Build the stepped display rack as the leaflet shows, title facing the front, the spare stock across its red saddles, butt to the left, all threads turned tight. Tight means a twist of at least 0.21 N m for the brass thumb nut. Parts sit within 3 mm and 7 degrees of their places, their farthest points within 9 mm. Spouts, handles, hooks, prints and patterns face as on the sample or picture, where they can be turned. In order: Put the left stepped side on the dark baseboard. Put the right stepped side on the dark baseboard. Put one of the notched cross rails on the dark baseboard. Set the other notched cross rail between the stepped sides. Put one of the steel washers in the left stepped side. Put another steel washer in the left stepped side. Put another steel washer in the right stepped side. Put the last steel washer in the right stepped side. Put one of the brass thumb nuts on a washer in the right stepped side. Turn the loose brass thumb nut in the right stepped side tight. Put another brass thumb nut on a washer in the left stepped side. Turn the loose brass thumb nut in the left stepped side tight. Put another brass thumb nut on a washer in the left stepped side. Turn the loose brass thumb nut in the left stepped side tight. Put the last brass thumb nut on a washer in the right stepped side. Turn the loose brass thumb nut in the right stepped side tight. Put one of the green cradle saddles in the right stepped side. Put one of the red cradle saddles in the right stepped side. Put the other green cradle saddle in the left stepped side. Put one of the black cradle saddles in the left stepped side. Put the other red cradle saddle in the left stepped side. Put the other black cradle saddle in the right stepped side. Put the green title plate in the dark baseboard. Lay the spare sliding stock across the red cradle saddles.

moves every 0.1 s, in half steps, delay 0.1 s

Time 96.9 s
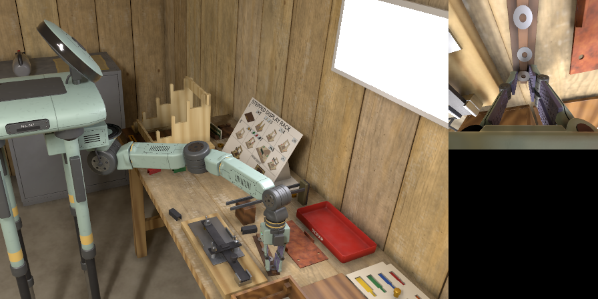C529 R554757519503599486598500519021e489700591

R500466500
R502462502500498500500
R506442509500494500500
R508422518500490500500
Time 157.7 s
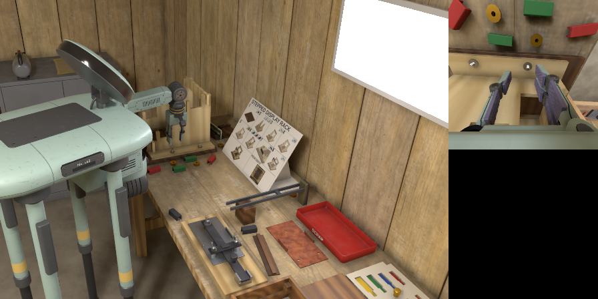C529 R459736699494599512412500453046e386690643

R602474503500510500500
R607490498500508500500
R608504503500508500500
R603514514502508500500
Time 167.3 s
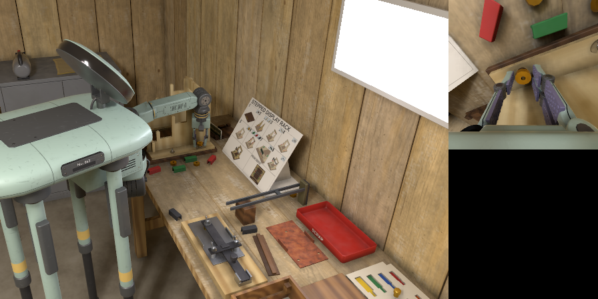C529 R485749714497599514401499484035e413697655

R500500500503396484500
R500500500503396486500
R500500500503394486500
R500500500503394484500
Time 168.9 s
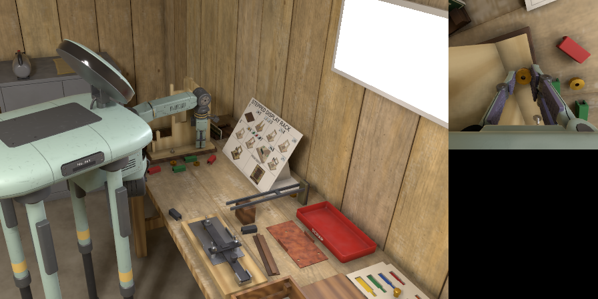C529 R485749714497599513507514401028e413697655

R500500498497606514500
R500500498497606514500
R500500498497602516500
R500500500497604516500
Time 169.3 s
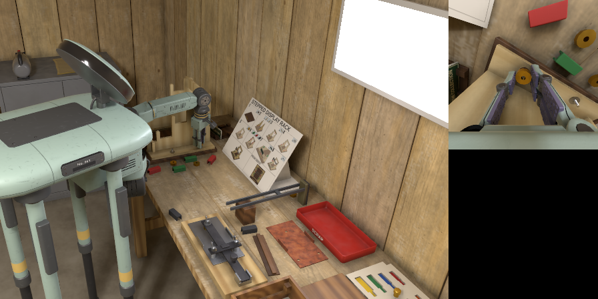C529 R485749714498599514435509424028e413697655

R498500500497604516500
R498498500497604514500
R498498500497602516500
R498498500497604516500
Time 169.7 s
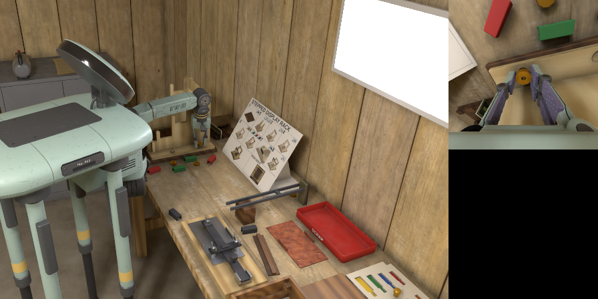C529 R485749714498599514400499491028e412697655

R498498500499602516500
R498498500499588514500
R498498500499564512500
R498500500500538508500
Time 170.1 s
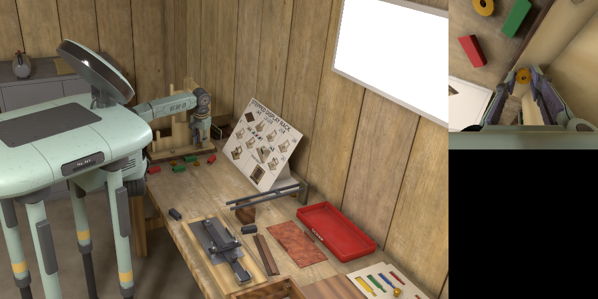C529 R485749714498599513420491559028e413697655

hold
hold
R498498500500492500510
R498498500500478498507
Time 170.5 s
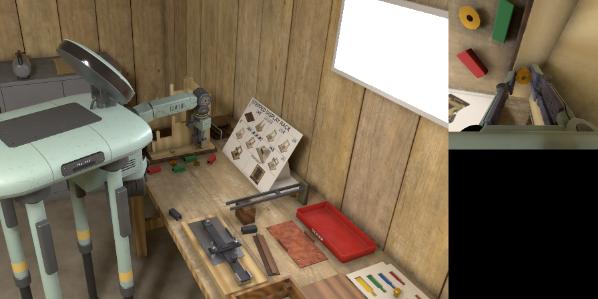C529 R485749714498599513431489572028e413697655

R498498500501444494500
R500500500503414488500e503504503
R502502500505400487500
R500502500503396486500
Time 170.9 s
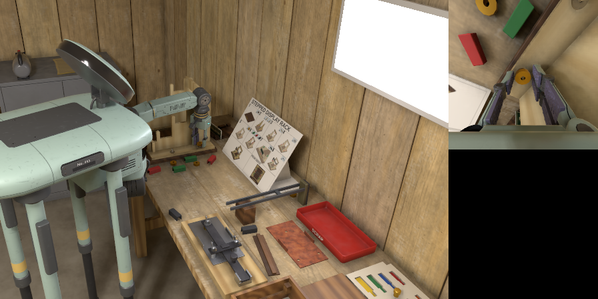C529 R485749714497599513409492541035e413697655

R500500500503396486500
R500500500503396486500
R500500500503398486500
R500500500503396484500
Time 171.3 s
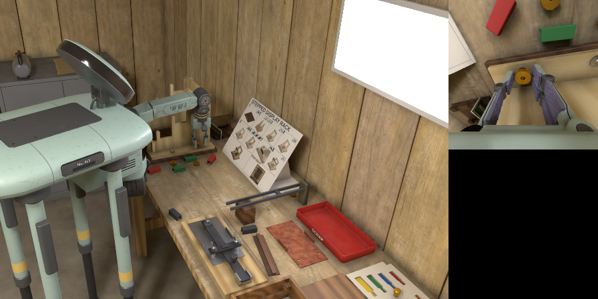C529 R485749714497599514406502466035e413697655

R500498500503396484500
R500498500503396486500
R500500500503396486500e500502500
R500502500503398486500
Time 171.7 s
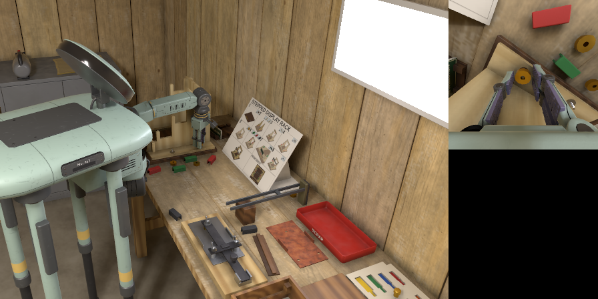C529 R485749714497599514458511410035e413696654

R500500500503398486500
R500498500503400486500
R500500500503414488500
R500502502502436490490
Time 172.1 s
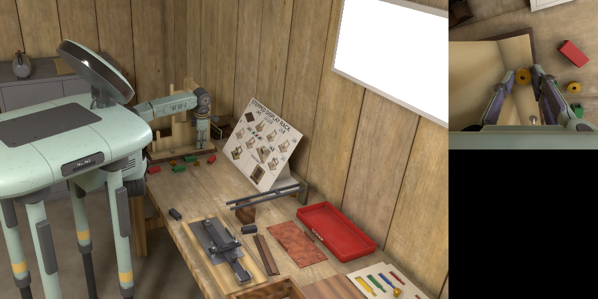C529 R485749714497599514533514407035e413696654

R500500500501470496500
R500500500500508502500
R500500500498552508500
R500500500497586512500
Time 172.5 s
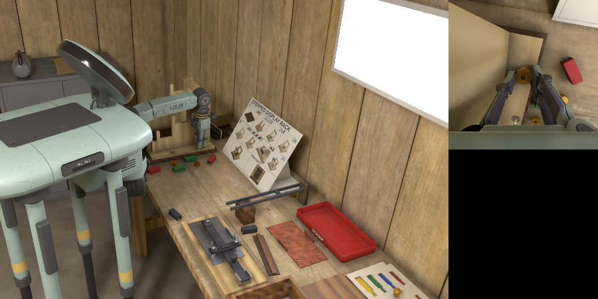C529 R485749714497599513555513417029e413696654

R500500500497602514494
R500500500497602514500
R500500498497602514500
R500500498497602514500
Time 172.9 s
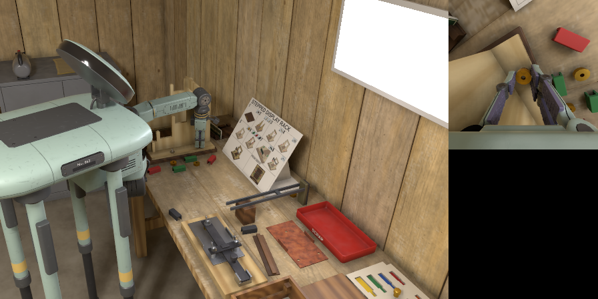C529 R485749714497599513488513402028e413696654

R500500498497602514500
R498500500497604516500
R498500500497602516500e498508500
R498500500497604516500
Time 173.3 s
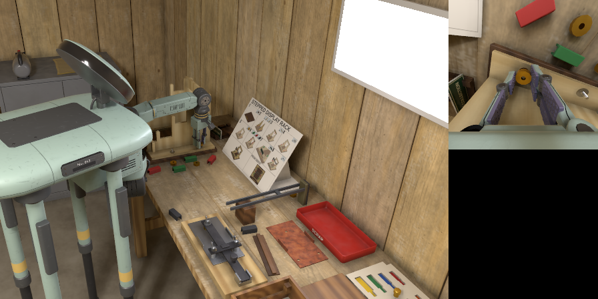C529 R485749714497599513422506438028e413697655

R498498500497604516500
R498498500497606516500
R498498500497604516500
R498498502499600514500
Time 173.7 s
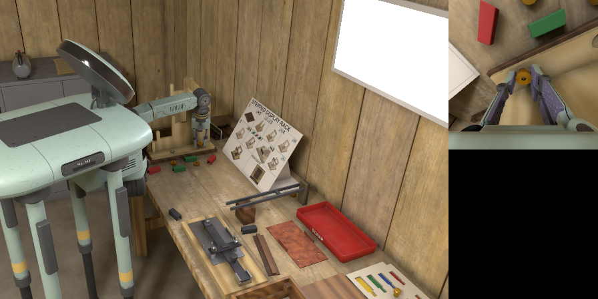C529 R485750714498599513401496511028e413698655

R500498502499586514500
R500498502500566510510
R500498502501528506507
R500500500502492500500
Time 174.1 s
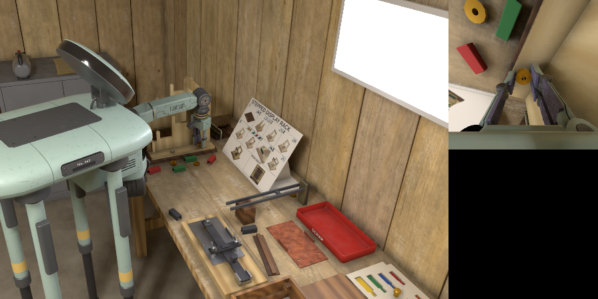C529 R485749714498599513427489567030e413698655

R500500498501448494500
R500500498503414488500
R500500500503400486500
R500500500503398486500
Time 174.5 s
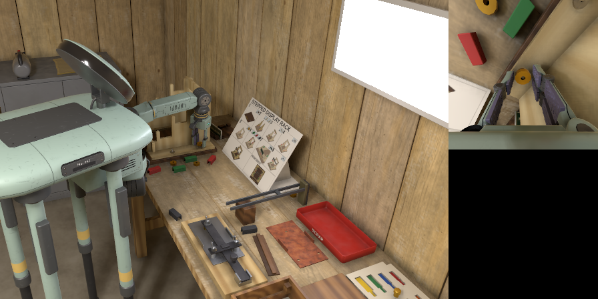C529 R485749714497599513409492540035e413697655

R500500500503396486500
R500500500503398486500e498504500
R500500500503394484500
R500500500503396486500
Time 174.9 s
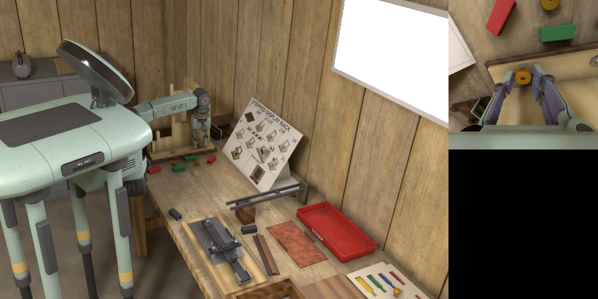C529 R485749714497599513406502466035e413697655

R500500500503398486500
R502500500503396486500
R500500500503394484500
R500500500503396486500
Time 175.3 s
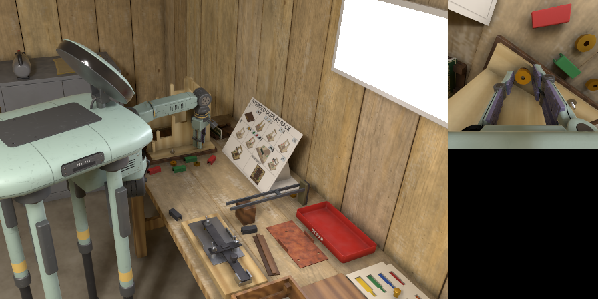C529 R485749714497599513457511410035e413697655

R500500500503398486500
R500500500503400486500e498504500
R498500500503414488500
R500500500502434490500
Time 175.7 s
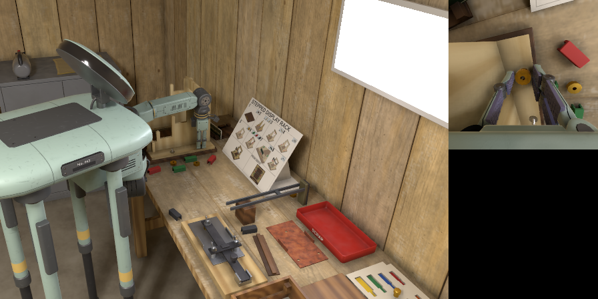C529 R485749714497599514533514407035e413697655

R500498500501462494500
hold
hold
hold
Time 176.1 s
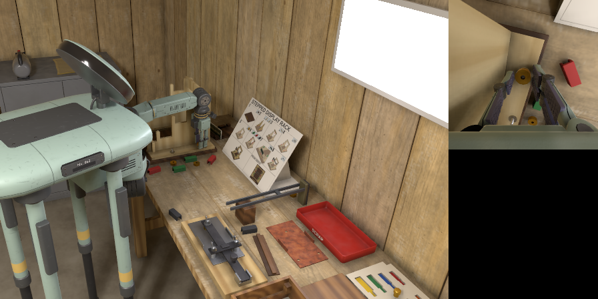C529 R485749714497599513561512422035e413697654

R500500500500508502489
R500500500499522504500
R502500500498554508500
R502500500497584512500
